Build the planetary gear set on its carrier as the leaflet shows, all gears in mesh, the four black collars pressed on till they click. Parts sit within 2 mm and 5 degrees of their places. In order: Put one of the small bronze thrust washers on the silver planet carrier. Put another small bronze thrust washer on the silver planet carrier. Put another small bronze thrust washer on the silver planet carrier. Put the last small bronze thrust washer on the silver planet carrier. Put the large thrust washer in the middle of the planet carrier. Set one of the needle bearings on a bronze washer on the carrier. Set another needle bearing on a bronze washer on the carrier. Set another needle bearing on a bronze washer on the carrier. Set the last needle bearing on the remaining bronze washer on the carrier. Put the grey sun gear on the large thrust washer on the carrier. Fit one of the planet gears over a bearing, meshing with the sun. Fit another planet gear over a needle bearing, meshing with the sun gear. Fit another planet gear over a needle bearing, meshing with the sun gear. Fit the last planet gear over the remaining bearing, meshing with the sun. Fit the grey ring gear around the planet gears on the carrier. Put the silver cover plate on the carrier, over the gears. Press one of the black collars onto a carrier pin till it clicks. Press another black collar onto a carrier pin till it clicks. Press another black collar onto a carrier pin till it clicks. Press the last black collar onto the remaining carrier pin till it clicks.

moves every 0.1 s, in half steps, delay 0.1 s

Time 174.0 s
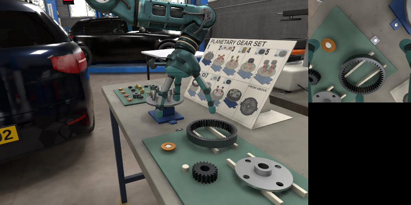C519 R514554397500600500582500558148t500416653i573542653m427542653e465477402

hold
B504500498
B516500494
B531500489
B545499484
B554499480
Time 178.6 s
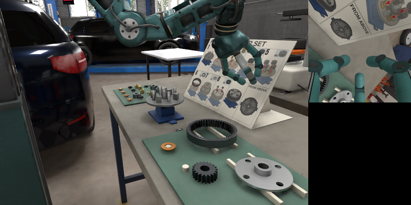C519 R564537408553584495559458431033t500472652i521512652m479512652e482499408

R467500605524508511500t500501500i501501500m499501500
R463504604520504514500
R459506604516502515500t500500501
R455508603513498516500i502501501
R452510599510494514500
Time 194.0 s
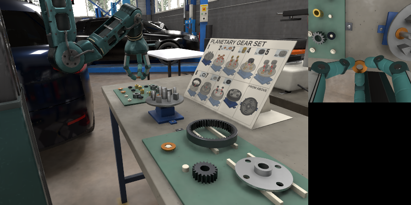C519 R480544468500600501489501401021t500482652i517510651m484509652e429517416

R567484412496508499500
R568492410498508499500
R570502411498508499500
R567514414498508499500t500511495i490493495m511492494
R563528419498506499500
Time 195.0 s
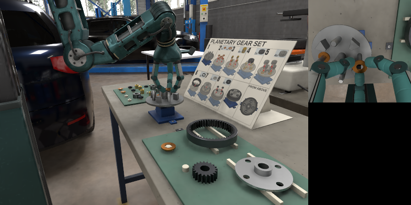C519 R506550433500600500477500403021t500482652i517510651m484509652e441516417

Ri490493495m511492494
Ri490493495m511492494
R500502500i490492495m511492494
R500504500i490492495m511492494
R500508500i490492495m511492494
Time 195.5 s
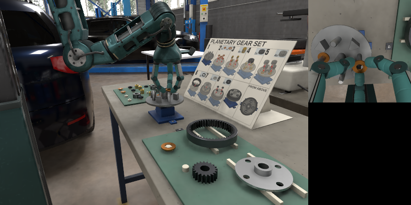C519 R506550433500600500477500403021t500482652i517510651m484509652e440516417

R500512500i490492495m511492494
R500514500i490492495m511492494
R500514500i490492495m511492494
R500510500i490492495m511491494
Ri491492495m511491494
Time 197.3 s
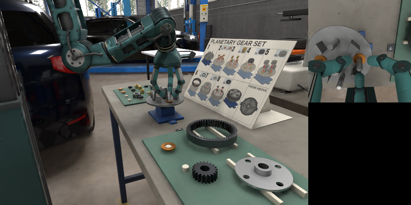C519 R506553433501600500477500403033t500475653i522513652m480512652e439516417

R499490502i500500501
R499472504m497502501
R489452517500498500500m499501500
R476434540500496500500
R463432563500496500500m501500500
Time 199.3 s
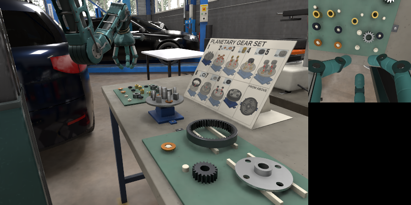C519 R461541508500600499497499400035t500474653i522513653m478513653e439514436

R461572569502492501500
R470582553
R482578532502498501500
R493558514
R500534504
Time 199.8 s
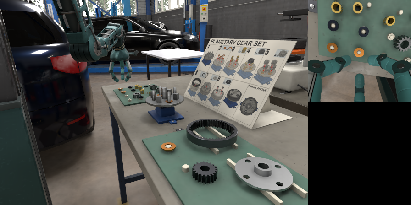C519 R452559522500600499502499400035t500474653i522513653m478513653e437513442

hold
hold
hold
hold
R499514497
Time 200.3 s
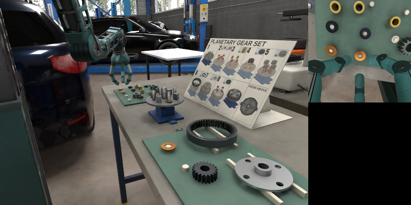C519 R452562522500600500501500400035t500474653i522513653m478513653e437513442

R500530496500498500500
R500542496
R501546498
R500542500
R500532500
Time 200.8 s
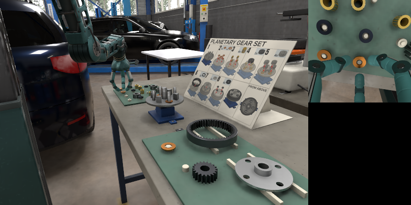C519 R452571522500600499502499400035t500474653i522513653m478513653e436513441

R500518500
hold
hold
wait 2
Rt500505500i495497500m505497500
hold
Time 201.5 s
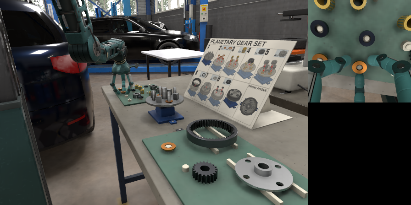C519 R452574522500600500502500400034t500474653i522513653m478513653e436513441

Rt500505500
Rt500505500i495497500m505497500
Rt500505500i495497500m505497500
R500504500t500501499i498499499m502499499
Rt500505497i493496496m507496496
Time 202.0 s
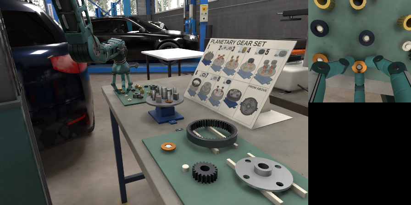C519 R452574522500600500502500400023t500480653i517510654m483510654e436513441

Rt500509495i488493493m512493493
Rt500512495i486492493m514492493
R500502500
R501492498
R501478498i488493493
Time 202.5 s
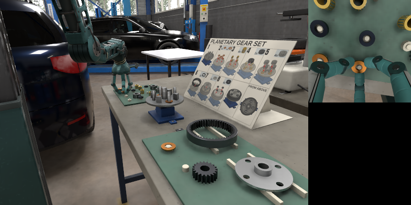C519 R452574522500600500502500400020t500481652i515509652m484509652e436513441

R505452491
R511428476500502500500
R521420456500504500500
R530426437500504500500
R538438422500504500500
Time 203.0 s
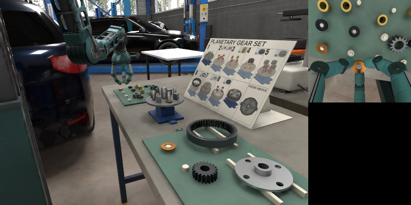C519 R455559515500600501501501400020t500480652i515509652m484509652e436514437

R542452416498506499500
R544462412
R545468410497504501500i489493495m512492494
R545474408497506501500
R546480406498506499500i489493494m512492493
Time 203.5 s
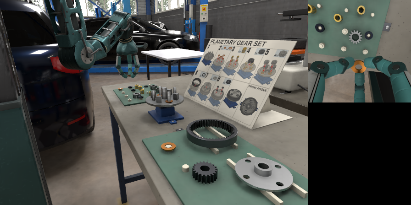C519 R467547492500600501496501400020t500481652i515509652m484509652e435516424

R547484404498504499500i489492494m511492494
R547488404498504499500i489492494m511492494
R547494404498504499500i489492494m511492494
R547498404498504499500i489492494m511492494
R549500405498506499500i489492494m511492494
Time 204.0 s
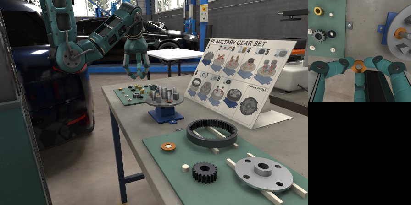C519 R479544467500600501492501400020t500481652i515509652m484509652e429517416

R549504405498506499500i489492494m511492494
R545512408i489492494m511491494
R543520414498502499500i489492494m511491494
R534522432498502499500i489492494m511491494
R521524456i489491494m511491494
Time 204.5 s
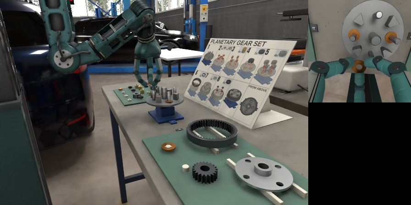C519 R491547444500600501488501401020t500481652i515509652m484509652e429517417

R510518480i489491494m511491494
R505508493i489491494m511491494
R503502499i490491494m511491494
Ri490491494m511491494
R500500500i490491494m511491494
Rt500512494i490491494m511491494
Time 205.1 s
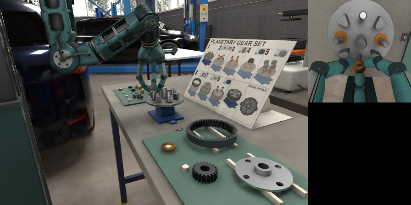C519 R493550440500600500488500401020t500481652i515509652m484509652e429517417

R501504498i490491494m511491494
R501508498i490491494m510491494
R501512498i490491494m511490494
R500514500i490491494m511490494
R500514500i490491494m511490494
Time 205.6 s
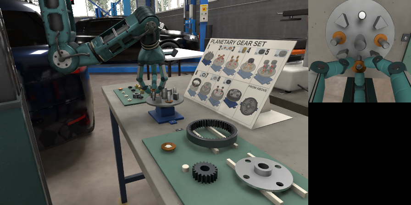C519 R493552439500600500488500401020t500481652i515509652m484509652e429517417

Ri490491494m511490493
Ri490491494m511490493
R500500500i490491494m511490493
Ri490491494m510490494
Ri490491494m510490494
Rt500506497i495495497m505495497
Rt500499500i499500500m501500500
Ri501500500m499500500
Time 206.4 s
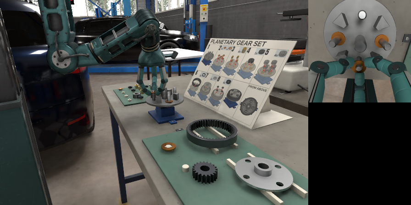C519 R493553439500600500488500401020t500480652i516509652m484509652e428517417

Rt500499500i501501500m499501500
Rt500499500i502501500m498501500
Rt500497500i502501500m498501500
Rt500495500i505503500m496502500
Rt500497500m496502500
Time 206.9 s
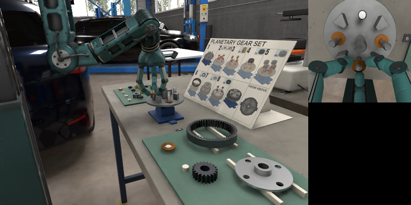C519 R493553439500600500488500401026t500478652i518510652m482511653e428517417

hold
Rt500499500
R499492504
R497476507i502501501
R488460526
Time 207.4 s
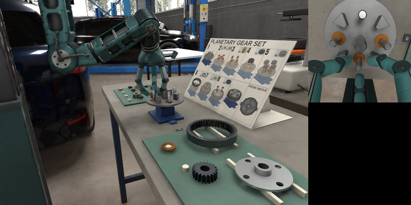C519 R493552439500600500488500401034t500475652i522513652m478513653e428517417

R473448554499498502500
R464450578499496502500
R457462591500494500500
R455476598502494501500
R454484600502494501500
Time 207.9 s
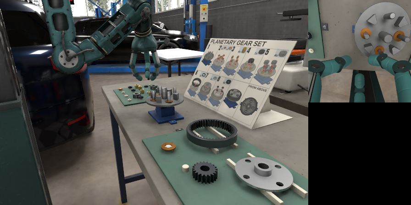C519 R486541454500600499490499400035t500474652i523513653m478513653e431517417

R454490600502494501500
R454496600502494501500
R454500600502494501500
R453504602502494501500
R455508603502494501500
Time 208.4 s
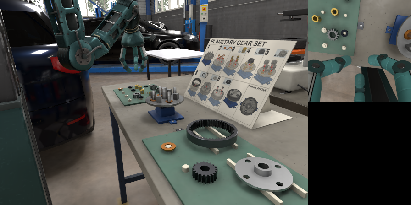C519 R473539481500600499496499400035t500474652i523513653m478513653e435516422

R455512603502492501500
R454516600502492501500
R455520598502494501500
R456526599502494501500
R457530597502494501500
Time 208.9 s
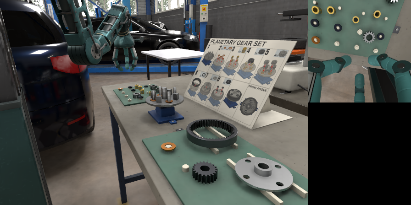C519 R461542508500600499502499400035t500474652i523513653m478513653e438514436

R459538593502494501500
R460548590503494499500
R463560580503494499500
R470570568502494501500
R481566544
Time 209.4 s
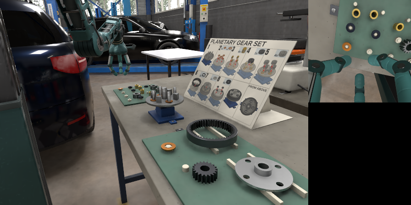C519 R449553532500600499508499400035t500474652i523513653m478513653e437509452

R492552522
R500532506
R502514501
hold
hold
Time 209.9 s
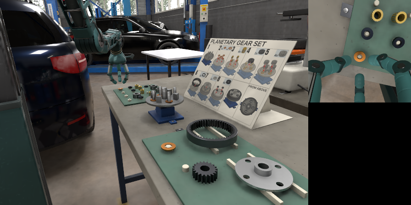C519 R446564538500600499509499400035t500474652i523513653m478513653e437507456

R503512499
R503526499
R503534499
R502536501
R500532500
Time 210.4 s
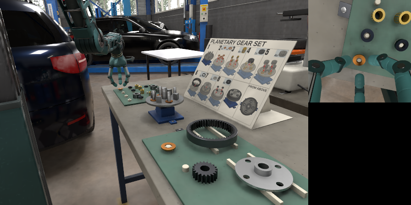C519 R447569538500600500509500400035t500474652i523513653m478513653e437507456

R500526500
R500514500
hold
hold
Rt500504500i495497500m505497500
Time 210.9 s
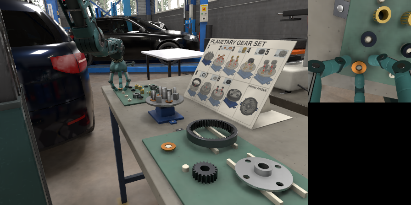C519 R447574538500600500509500400035t500474652i523513653m478513653e437507457

hold
Rt500504500i495497500
Rt500504501i495497500m505497500
Rt500504500i495497500m505497500
Rt500499500i498499500m501500500
